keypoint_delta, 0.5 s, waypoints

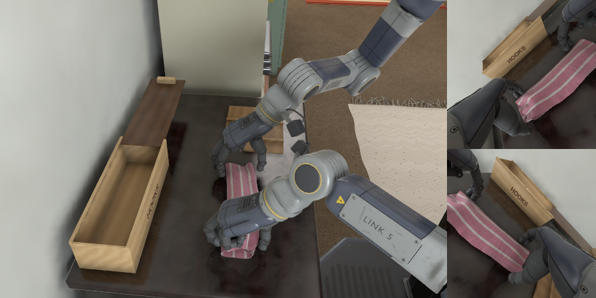R 40 603 649, 1 100 0, -99 1 -11, 71, tips 15 4 125, 24 90 125, 7 90 125, -10 40 66, -22 39 60. L 33 603 451, 1 100 0, 98 -1 -21, 68, tips 15 -6 125, 24 -88 125, 6 -88 126, -10 -40 66, -22 -39 59. Base. Camera 626, 0 64 76, 100 0 0

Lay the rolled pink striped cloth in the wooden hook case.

R500508500492500500508500502t500504500i500495500m500495500r500500500l501500500 L500508499492501503508500499t500496500i500505500m500505500r500500500l500500500
